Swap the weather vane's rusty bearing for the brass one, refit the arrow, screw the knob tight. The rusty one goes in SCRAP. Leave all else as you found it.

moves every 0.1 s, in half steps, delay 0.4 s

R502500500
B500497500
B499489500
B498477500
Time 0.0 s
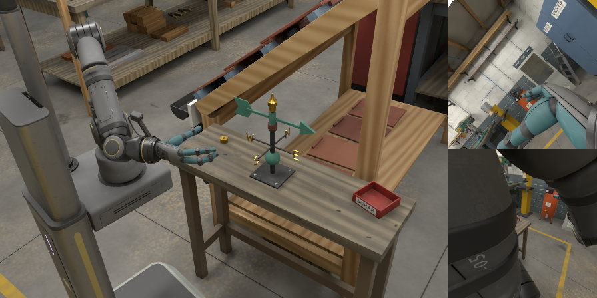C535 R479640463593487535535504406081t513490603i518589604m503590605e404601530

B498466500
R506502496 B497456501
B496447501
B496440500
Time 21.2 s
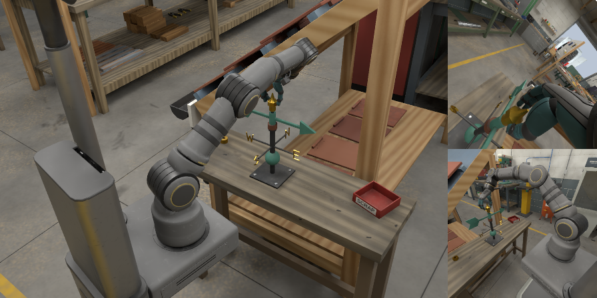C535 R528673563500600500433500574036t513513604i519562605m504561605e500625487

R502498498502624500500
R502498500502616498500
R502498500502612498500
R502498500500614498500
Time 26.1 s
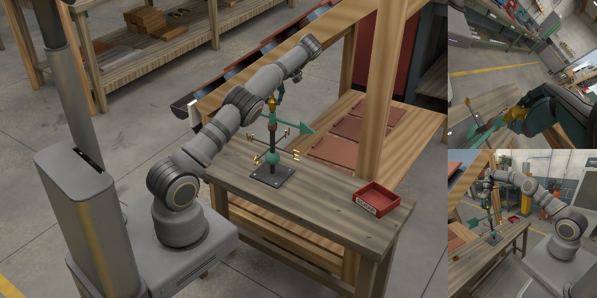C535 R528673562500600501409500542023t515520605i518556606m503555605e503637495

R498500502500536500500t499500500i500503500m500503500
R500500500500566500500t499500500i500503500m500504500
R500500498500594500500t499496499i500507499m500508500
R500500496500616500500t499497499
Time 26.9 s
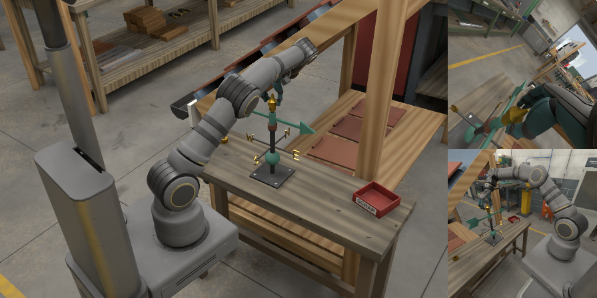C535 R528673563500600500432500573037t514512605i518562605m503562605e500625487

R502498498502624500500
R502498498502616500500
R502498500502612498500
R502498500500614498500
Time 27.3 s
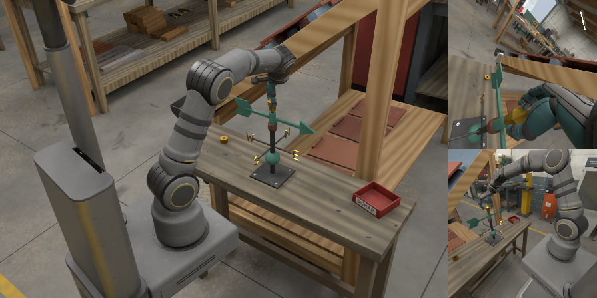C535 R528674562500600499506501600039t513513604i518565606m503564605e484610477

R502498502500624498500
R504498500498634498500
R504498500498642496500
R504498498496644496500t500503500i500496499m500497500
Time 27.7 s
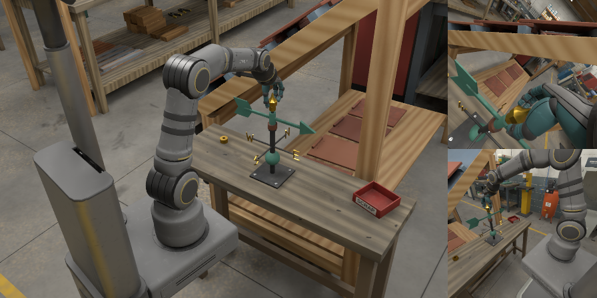C535 R528674562499600500568501573039t513513604i518565606m503565605e472605477

R502498500496646496500t500505500i500494499m500495500
R498500500496634498500i500495500
R496502500498592498500t500504500i500496500m500495500
Rt500503500i500496500m500495500
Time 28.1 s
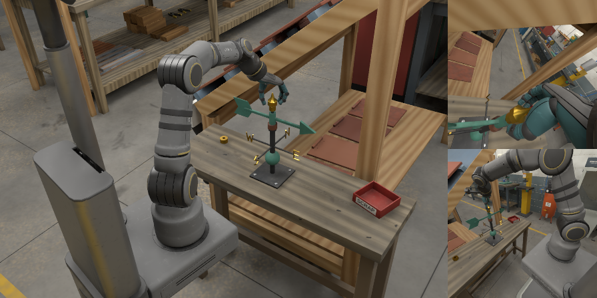C535 R528673562498600501600502505038t513514604i518565606m503564605e467608487

R498500498498516500500t500503500i500501500m500498500
Rt500504500i500501500m500501500
Rt500504499i499496499m500498499
R500500498500488500500t501512497i499489498m500494498
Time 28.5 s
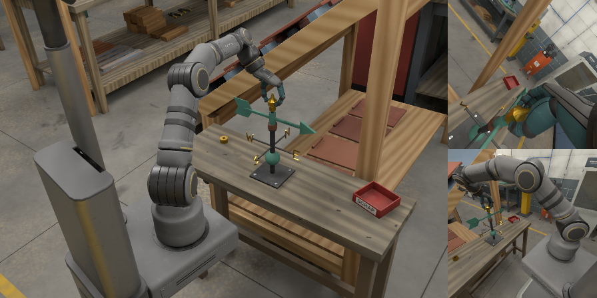C535 R528673562500600501580500440028t513519604i518559605m503559605e470622504

R502500498500448500500t501519494i499483496m500490497
R500498498500404500500t501520493i499484495
R500498500500372500500t501521493i499484495m501491497
R500498500500358500500
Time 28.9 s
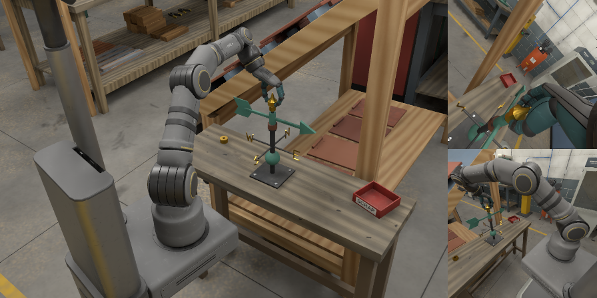C535 R528673562500600500578500437026t513521604i518560605m503559605e470624506

R500498500500354500500
R500498500500356500500
R500498502502366500500
R502498502502378498500
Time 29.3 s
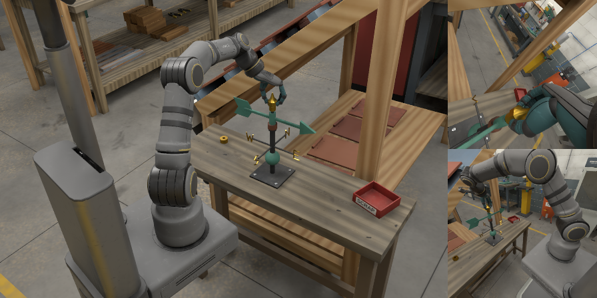C535 R528674562500600500599500485023t513521604i517557605m503557605e467614497

R502498502502384498500
R502498502502386498500
R502498502502382500500
R502498504502372500500
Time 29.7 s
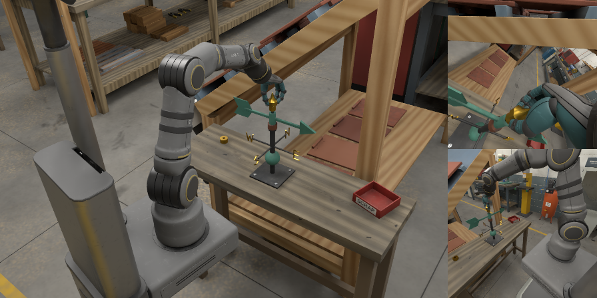C535 R528673562499600499578501562023t513521604i517557605m503557605e469606481

R502498506502362500500i500487496m500493498
R500498506502356500500
R500498504502356502500
R500498504502368502500
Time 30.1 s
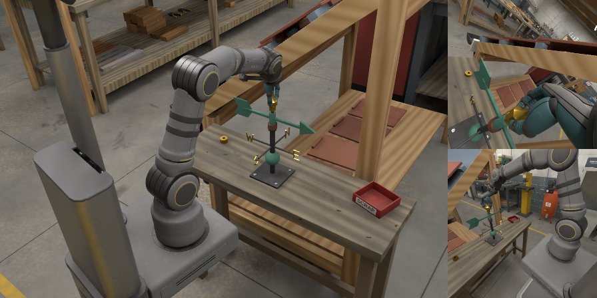C535 R528673562500600499523501597023t513520604i517556605m503556605e477606476

R500498504502384502500
R498500504500400500500t498524493i499489497m501497499
R498500502500432500500
Rt496524492i499488496
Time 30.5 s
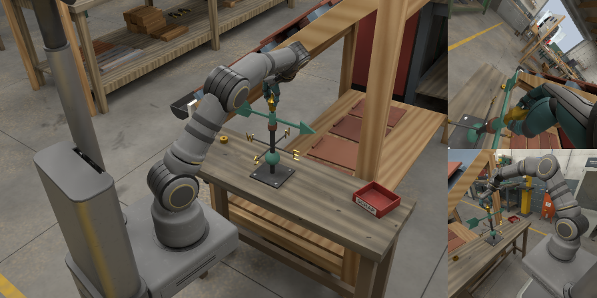C535 R528673562500600500445500584023t515519604i518555605m503554605e493616481

hold
hold
hold
R500500502500500500500t496523492m500495498
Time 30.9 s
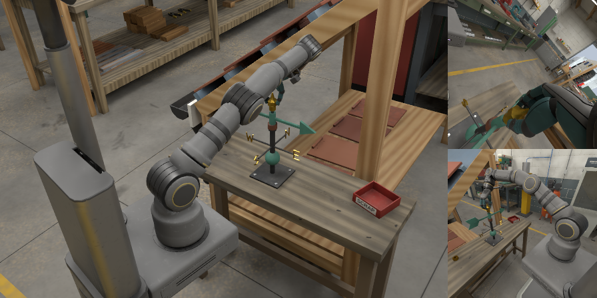C535 R528673562500600501411499545023t516519604i518556605m504555605e502634493

hold
hold
hold
R498500504496500498500t496519494i499489496m500495498
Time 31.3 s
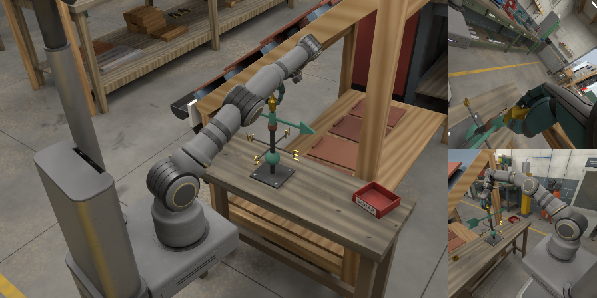C535 R528673562499600501410499543023t515520604i519556605m504555605e503636495

R496500506t498508498i499495498m500498499
R496500506496502498500t500499500i500501500m500501500
R498500506496508498500t500499500
R498500504498534500500t499500499i500502500m500502500
R500502502498566500500t499500499i500503500m500503500
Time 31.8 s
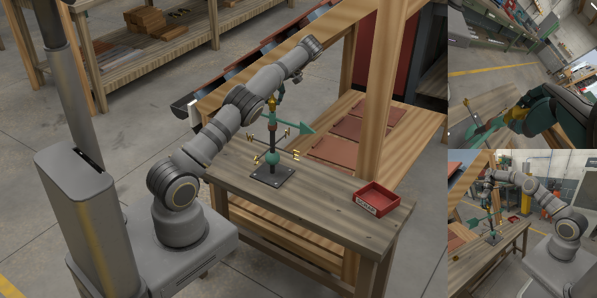C535 R528673562499600502410498543023t515520604i519556605m503556605e503636494

R500500500498594500500t498498500i500505500m500506500
R500500498498616500500t498497500i499506500m500507500
R500500498498632500500t498498500
R502502496500642500500t498499500
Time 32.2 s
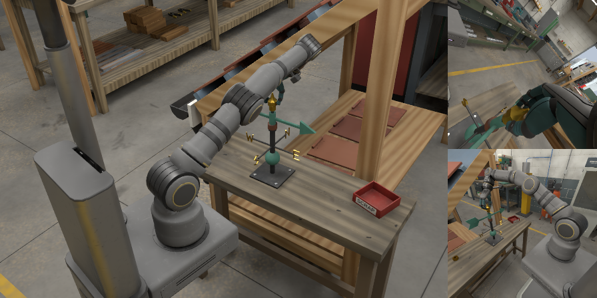C535 R528673563500600501412500548029t516516604i519558605m503556605e502634493

R502502494500642500500
R502500494502634500500t499502500
R502498496502624498500t500502500
R502498498502616498500
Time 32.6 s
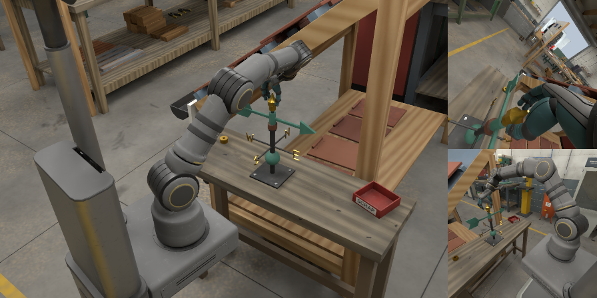C535 R528673563500600500456500590039t513512604i518564605m503563605e494616481

R500496500502612498500
R502496502500614498500
R502498500500624498500
R504498500498634498500
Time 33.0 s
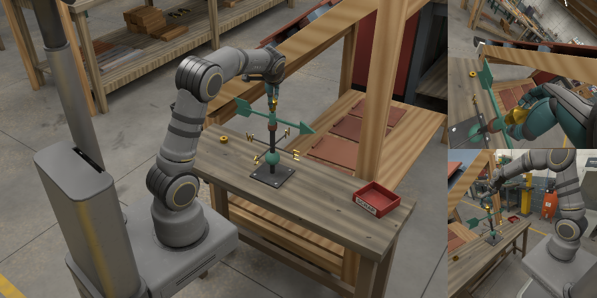C535 R528674562499600499533501594039t512513604i518564605m503564605e477606476

R504496500498642496500
R504496500498646496500t500503500i500497500m500497500
R502496500496646496500t500505500i500495500m500495500
R498498500496634496500
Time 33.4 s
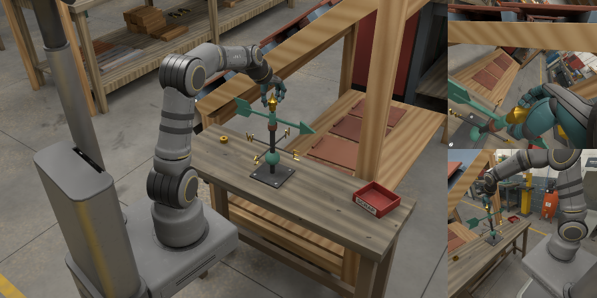C535 R528674562498600500584502554038t512514604i518564605m503564605e469606481

R496500500496592498500t500504500i500495500m500495500
Rt500504500i500496500m500495500
Ri499500500m501500500
R498500498500504500500t500504500i500501500m500501500
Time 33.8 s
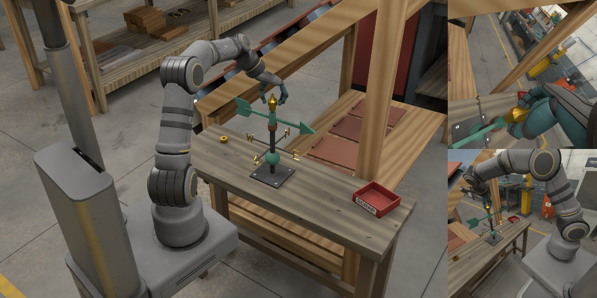C535 R529673562499600502596502473033t512516604i518562605m503562605e468614496

Rt501504499i499495499m500497499
R500500498500488500500t501512497i499488497m500493498
R500500498500448500500t502519494i499483495m500490497
R500500500500402500500t501520493i499484495
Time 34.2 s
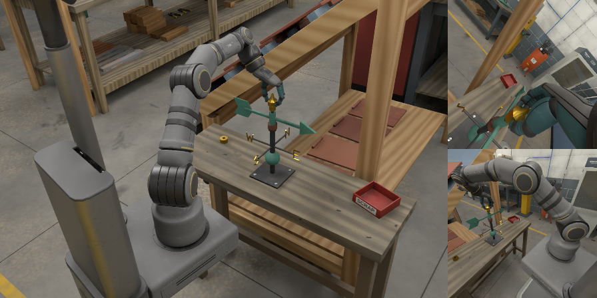C535 R529673562500600501578500438027t512520604i518559606m503559606e471623506

R500498500500370500500t501521493
R500498500498358500500
R500500500500354500500i500485496
R500500500500356500500
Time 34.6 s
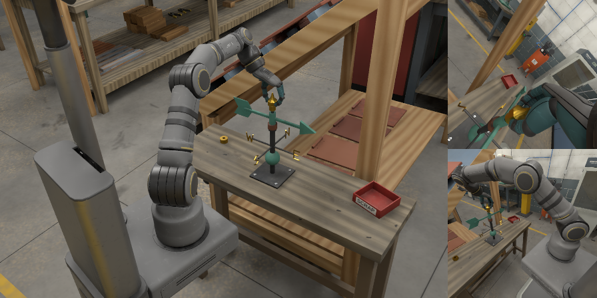C535 R529673562500600501582500443024t513522604i518558605m503558605e470621504

R500498502502366498500
R502498502502378498500
R502498502502384498500
R504500502502386498500
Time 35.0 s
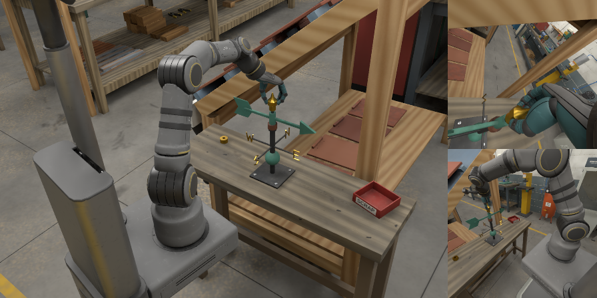C535 R528673562499600500598501517023t513522604i517558605m503557605e467608487

R504500504502382498500
R502498504502374500500
R502498506502364500500
R500498506502356502500
